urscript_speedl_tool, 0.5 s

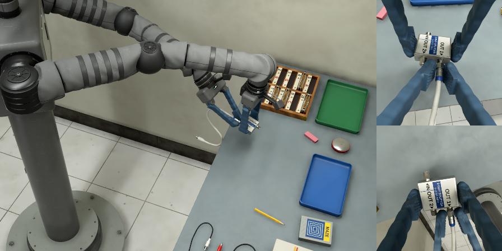R 231 1316 1219, -3 100 3, -56 1 -83, 54. L 190 1322 1231, 63 66 -40, -58 6 -81, 10. Camera 2241, 2 74 67, 100 -2 0

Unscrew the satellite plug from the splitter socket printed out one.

speedl(in_tool([0.000, 0.000, 0.000, 0.00, 0.00, 0.00]), a=5) # right
rq_move(165) # right
speedl(in_tool([0.002, 0.005, -0.001, -0.79, 0.00, -1.38]), a=5) # left
rq_move(240) # left
